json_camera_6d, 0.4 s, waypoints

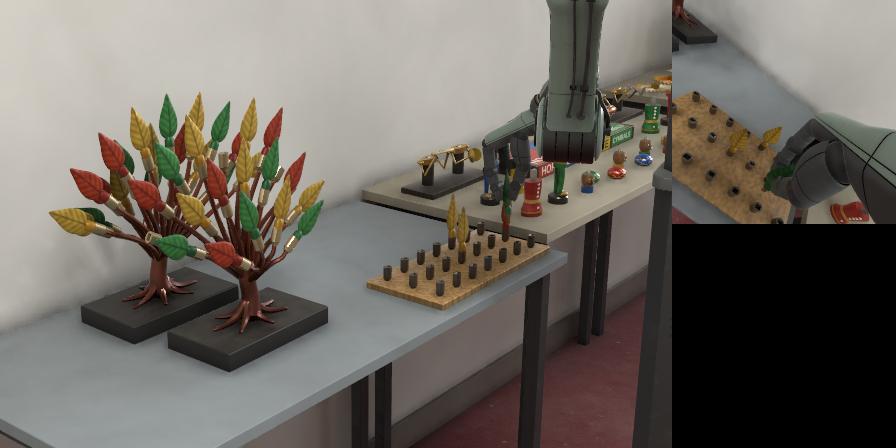R 323 -63 2118, 4 95 30, -79 -16 60, 1, tips 19 45 149, 31 64 150, 8 65 150, -13 48 74. Camera 780, -1 -94 -33
{"arm": {"position": [0.323, -0.063, 2.118], "rotation": [-0.617, 0.256, -0.744, -0.786, -0.155, 0.599], "gripper": 0.001, "thumb": [0.019, 0.045, 0.149], "index": [0.031, 0.064, 0.150], "middle": [0.008, 0.065, 0.150], "ring": [-0.013, 0.048, 0.074]}}

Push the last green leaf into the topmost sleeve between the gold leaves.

{"arm": {"position": [0.247, -0.114, 2.085], "rotation": [-0.573, 0.224, -0.788, -0.817, -0.084, 0.570], "gripper": 0.000, "thumb": [0.020, 0.054, 0.146], "index": [0.030, 0.058, 0.148], "middle": [0.007, 0.061, 0.148], "ring": [-0.013, 0.050, 0.070]}}
